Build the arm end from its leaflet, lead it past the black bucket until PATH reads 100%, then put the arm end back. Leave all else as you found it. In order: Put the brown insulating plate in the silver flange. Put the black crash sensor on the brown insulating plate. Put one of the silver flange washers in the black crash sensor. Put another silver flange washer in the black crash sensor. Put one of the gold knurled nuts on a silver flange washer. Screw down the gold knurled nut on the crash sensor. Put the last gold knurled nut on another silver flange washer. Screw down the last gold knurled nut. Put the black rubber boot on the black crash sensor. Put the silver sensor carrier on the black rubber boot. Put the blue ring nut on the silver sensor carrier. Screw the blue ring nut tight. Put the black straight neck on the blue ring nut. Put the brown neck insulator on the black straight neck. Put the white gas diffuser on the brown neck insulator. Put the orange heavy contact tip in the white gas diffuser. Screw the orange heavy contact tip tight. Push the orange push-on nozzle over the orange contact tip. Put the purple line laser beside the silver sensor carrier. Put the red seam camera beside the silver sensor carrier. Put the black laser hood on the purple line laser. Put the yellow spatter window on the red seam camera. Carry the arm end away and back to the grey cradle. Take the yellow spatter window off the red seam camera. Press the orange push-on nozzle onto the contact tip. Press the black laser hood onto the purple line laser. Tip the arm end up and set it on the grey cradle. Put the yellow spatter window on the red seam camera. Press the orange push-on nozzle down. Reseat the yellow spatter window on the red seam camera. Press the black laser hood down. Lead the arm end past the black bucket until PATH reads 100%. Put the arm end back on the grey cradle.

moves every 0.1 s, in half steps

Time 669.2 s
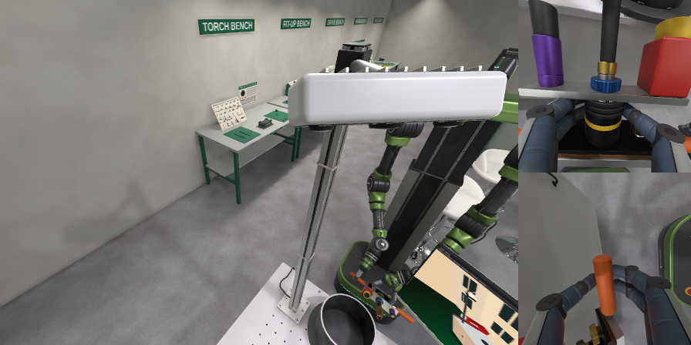C536 R648799412471594485565531570016t500484645i512516646m488517646e684697500 L666794381447574458430490570039t500527644i512471647m488472646e763697425

B500566500
B500562500
B500557500
B500552500
B500545500
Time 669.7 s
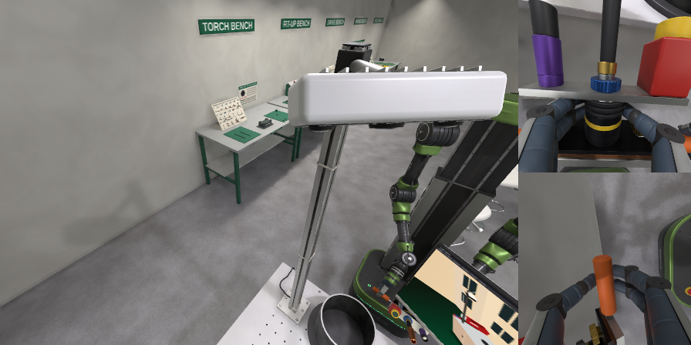C536 R672799392471594485565531570016t500484645i512516646m488517646e708697480 L690794361447574458430489570039t500527644i512471647m488472646e787697405

B500538500
B500531500
B500524500
B500516500
hold
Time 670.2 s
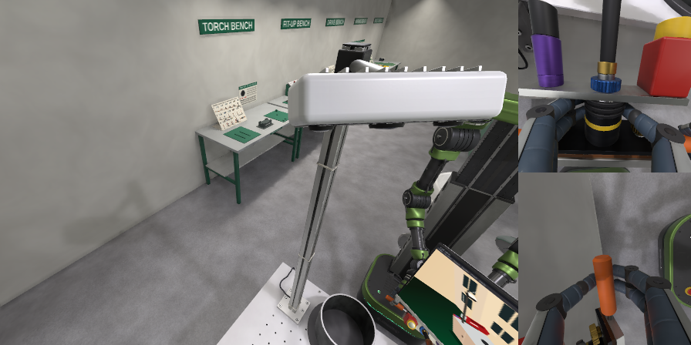C536 R683799383471594485565531570016t500484645i512516646m488517646e719697471 L701794351447574458430489570039t500527644i512471647m488472646e799697395

B500499500
B500491500
B500483500
B500475500
B500468500
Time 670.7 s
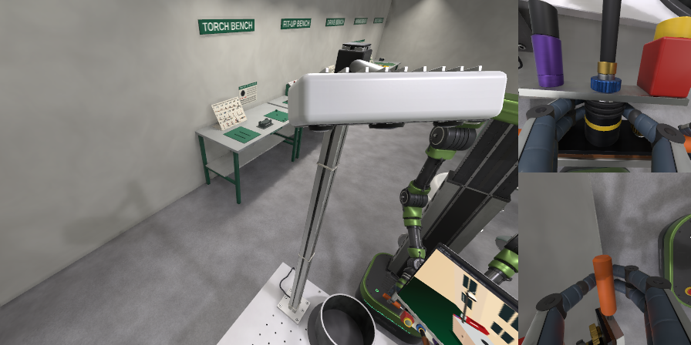C536 R679799386471594485565531570016t500484645i512516646m488517646e715697474 L697794355447574458430489570039t500527644i512471647m488472646e794697399

B500461500
B500454500
Rt500529485 B500448500
B500443500
B500438500
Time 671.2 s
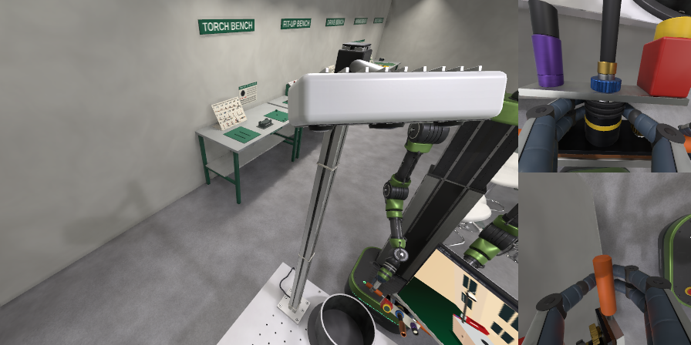C536 R661799402471594485565531570016t500484645i512516646m488517646e696697489 L678794370447574458430490570039t500527644i512471647m488472646e776697414

B500434500
B500430500
B500428501
B500426501
B500425500
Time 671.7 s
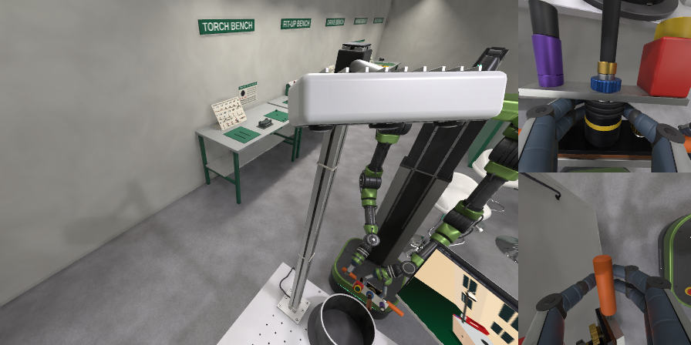C536 R633799424471594485564531570016t500484645i512516646m488517646e669697512 L651794393447574458429490570039t500527644i512471647m488472646e749697437

B500424500
B500425500
B500427500
B500430500
B500433501
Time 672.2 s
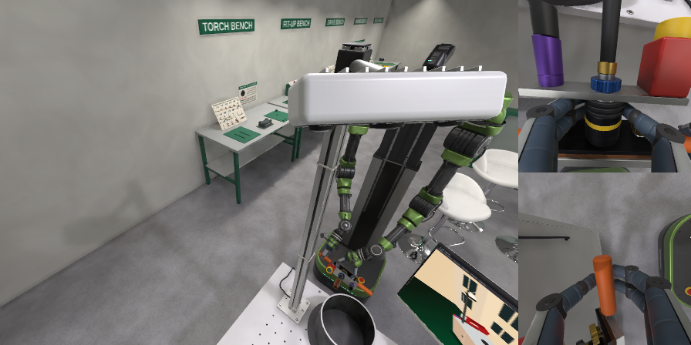C536 R604799449471594485565531570016t500484645i512516646m488517646e640697536 L622794417448574458429490570039t500527644i512471647m488472646e720697461

B500437501
B500441500
B500447500
B500453500
B500459500
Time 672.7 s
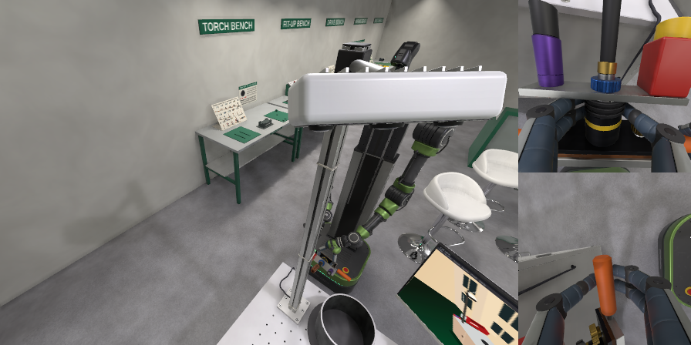C536 R581799467471594484564531570016t500484645i512516646m488517646e617697555 L599794436448574458429490570039t500527644i512471647m488472646e697697479

B500466500
B500474500
B500482500
B500489500
B499494500
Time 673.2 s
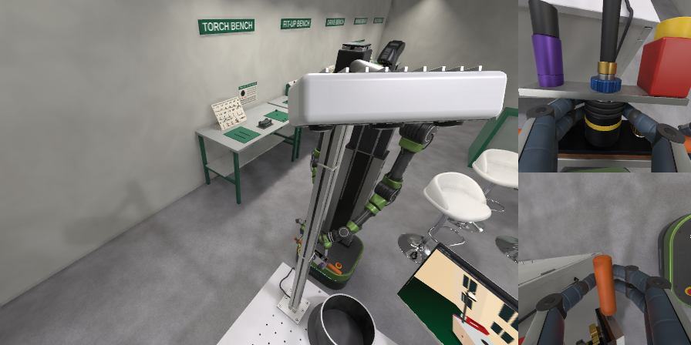C536 R572799475471594484564531570016t500484645i512516646m488517646e608697562 L590794444448574458429490570039t500527644i512471647m488472646e688697487

B494490500
B487479500
B479466500
B473456500
B469449500
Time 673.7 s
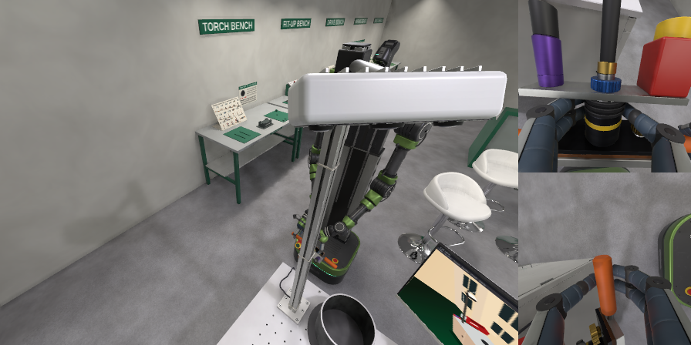C536 R568799488471594485564531570016t500484645i512516646m488517646e603697577 L586795457447574458429489570039t500527644i512471647m488472646e683697501

B467445500
B467446500
B470451500
B475459500
B481469499
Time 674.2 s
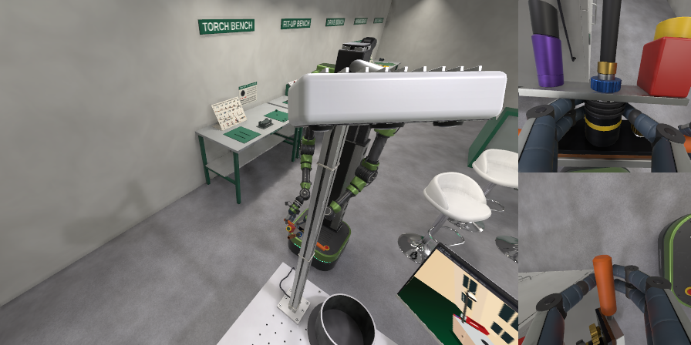C536 R557799518471594484564531570016t500484645i512516646m488517646e593697605 L575794486448574458429490570039t500527644i512471647m488472646e673697530

B488481499
hold
hold
hold
hold
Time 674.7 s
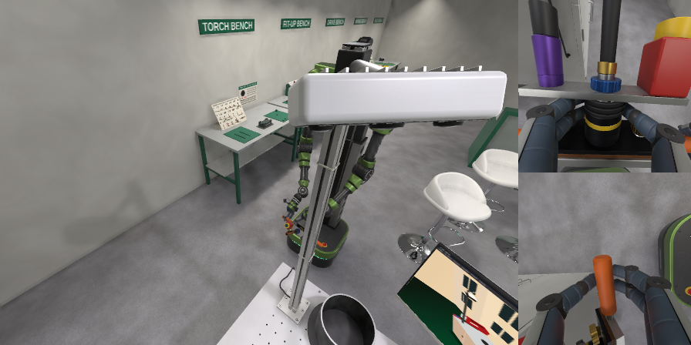C536 R556799522471594485564531570016t500484645i512516646m488517646e591697610 L574795491447574458429490570039t500527644i512471647m488472646e671697535

hold
hold
hold
hold
hold
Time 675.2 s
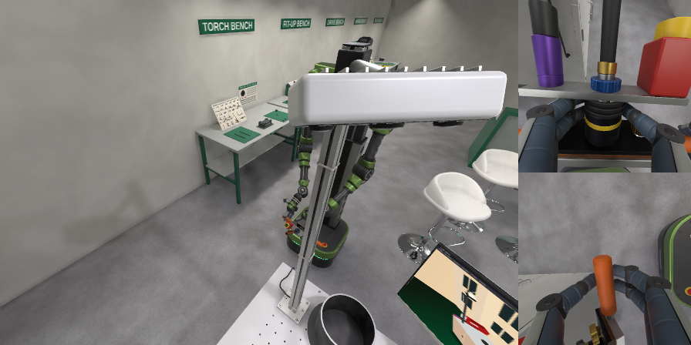C536 R555799523471594485565531570016t500484645i512516646m488517646e591697610 L573794492447574458430490570039t500527644i512471647m488472646e671697535

R499474497498500503500 L503464499498500503500
R496450495494500505500 L499438497495500507500
R493420493490500508500 L498406496492500509500
R491402492489500509500 L496388495489500512500
R491392489486500510500 L493378493486500513500
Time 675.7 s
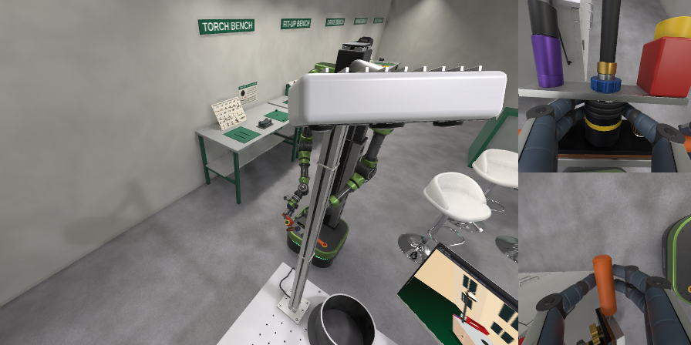C536 R555790521468593481563535569016t500484645i512516646m488517646e592697616 L573785490446571456430490570039t500527644i512471647m488472646e677697538

R489388488485500511500 L491372492486500513500
R487386486485502511500 L492370490485500514500
R487386486486502513500 L492370490485500514500
R489384485486500513500 L492370490485500514500
R489386488486500513500 L491370492485502514500
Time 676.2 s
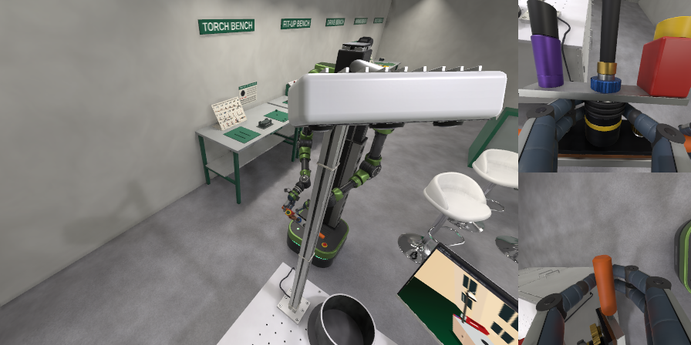C536 R552769518462589474561546565016t500484645i512516646m488517646e593696625 L571763488441563450430491571039t500527644i512471647m488472646e686697543

R489386488485500511500 L491370492485502514500
R489386488485502511500 L491370492485502514500
R489386485485502511500 L492370490485500514500
R489386485485500511500 L492370490486500513500
R489386485486500513500 L492370490485500511500
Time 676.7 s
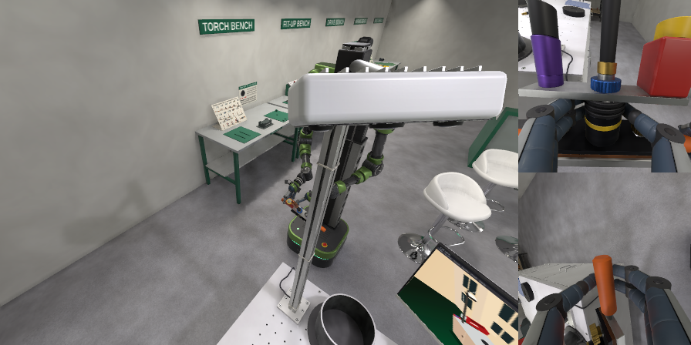C536 R550748515456583466557556561016t500484645i512516646m488517646e593695630 L569740486436554445431492572039t500527644i512471647m488472646e691696546

R487386486485500511500 L493370493485500511500
R489386488485500511500 L493372493485500514500
R489386488485500511500 L493372493485500514500
R489386488486502513500 L493372493485500514500
R489386488486502513500 L493372493485500514500
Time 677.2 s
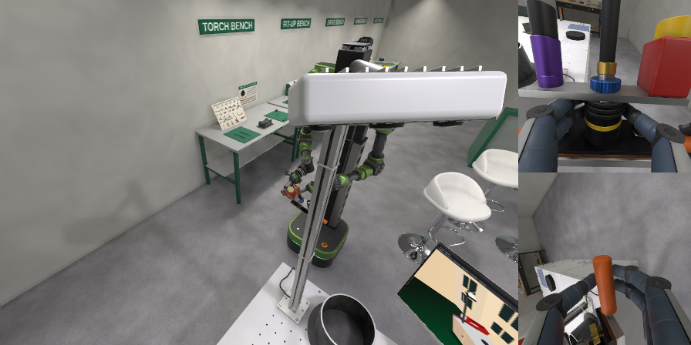C536 R547726512450576459552565555016t500484645i512516646m488517646e593695631 L567718483433544440432493573039t500527644i512471647m488472646e692696547

R487388486485502511500 L493372493485500514500
R487388486485500511500 L493374493485500511500
R487388486485500511500 L494374491485500511500
R489386488485500511500 L493374493485500511500
R489386488485500511500 L494374491485500514500
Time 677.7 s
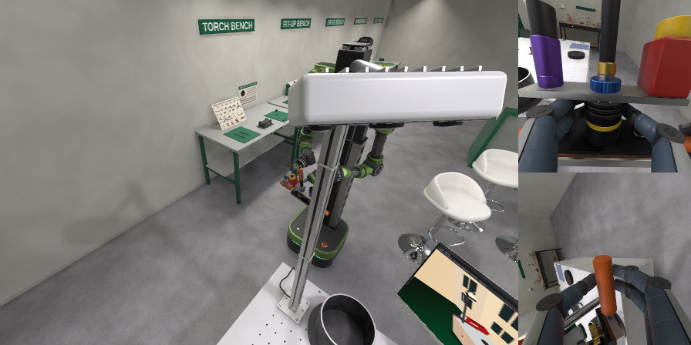C536 R544705509444568452547573549016t500484645i512516646m488517646e593695629 L565695481430533437432495573039t500527644i512471647m488472646e689696545

R489386488485500511500 L494374491485500514500
R490386486486500513500 L494374491485500514500
R489388488486502513500 L493374493486500513500
R489388488486502513500 L493376493486500513500
R489394488486500510500t500530484m500473487 L495380494486500513500
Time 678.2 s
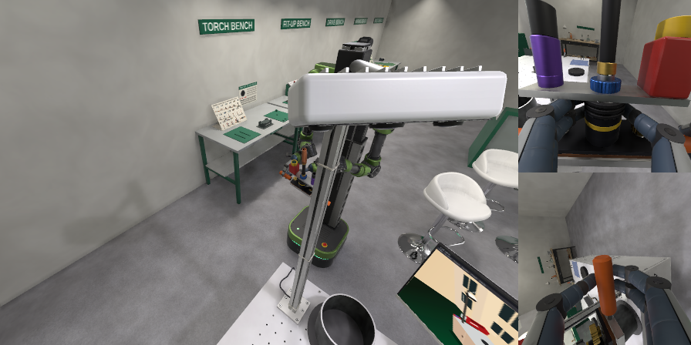C536 R542684506439559447541581542016t500484645i512516646m488517646e593696624 L563673479428522435432496574039t500527644i512471647m488472646e683697542

R491404489487500508500 L496394495488500511500
R494422491490500508500 L498412496489500509500
R496448495 L501438498
L502462501
R502486501
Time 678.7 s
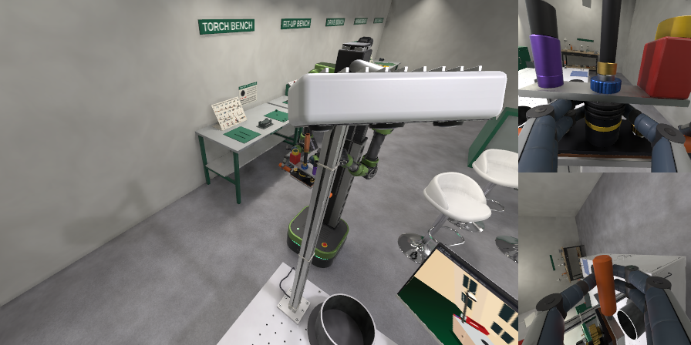C536 R540670504437553444538585537016t500484645i512516646m488517646e592697617 L562658477427514433433498574039t500527644i512471647m488472646e678697539

hold
hold
R502498504
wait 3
R504498505
hold
hold
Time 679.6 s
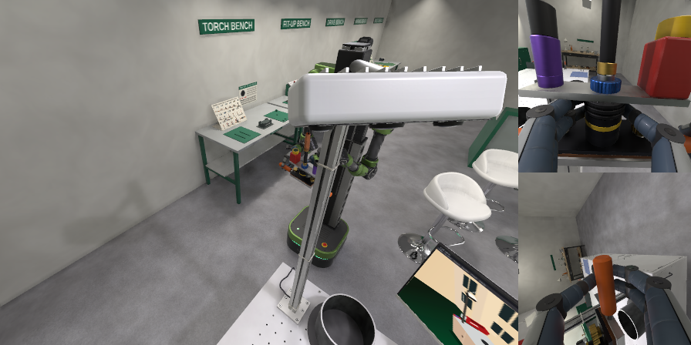C536 R540670504436553443537585537016t500484645i512516646m488517646e592697617 L562658478427514433433498574039t500527644i512471647m488472646e677697538

hold
L503492502
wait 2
B501498500
B504493500
B509486500
B514479500
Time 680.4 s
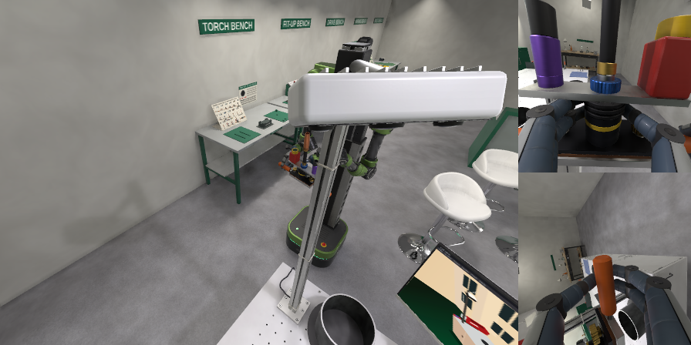C536 R538669504436552444537585537016t500484645i512516646m488517646e589697618 L560658478426514434433497574039t500527644i512471647m488472646e674697539

R494502505498500499500 B518471500
B523464500
B527457500
B530452500
B533448500
